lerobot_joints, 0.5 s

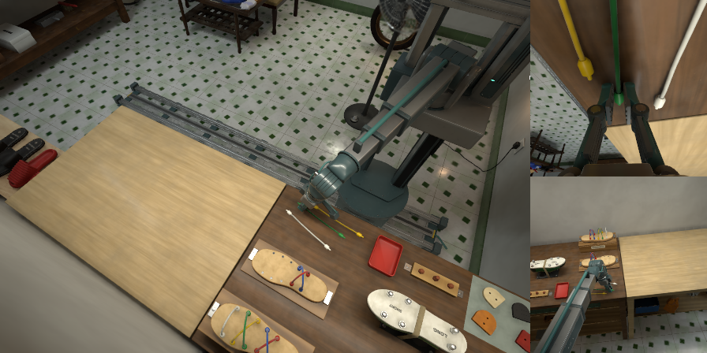R joints 14 82 85 85 -14 -81 87, 646 -207 18, -4 -24 -97, 99 -15 0, 12. Torso joints 638. Base. Camera 1109 -62 947, -45 -31 -84, -55 84 -1
{"j1.pos": 14.2, "j2.pos": 81.8, "j3.pos": 85.0, "j4.pos": 85.0, "j5.pos": -14.2, "j6.pos": -80.7, "j7.pos": 86.7, "grip.pos": 12, "t1.pos": 638.0, "forward.pos": 0.0, "left.pos": 0.0, "turn_left.pos": 0.0}

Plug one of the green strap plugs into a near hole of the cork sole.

{"j1.pos": 15.8, "j2.pos": 84.5, "j3.pos": 84.4, "j4.pos": 84.4, "j5.pos": -9.5, "j6.pos": -83.3, "j7.pos": 83.9, "grip.pos": 0, "t1.pos": 638.0, "forward.pos": 0.0, "left.pos": 0.0, "turn_left.pos": 0.0}
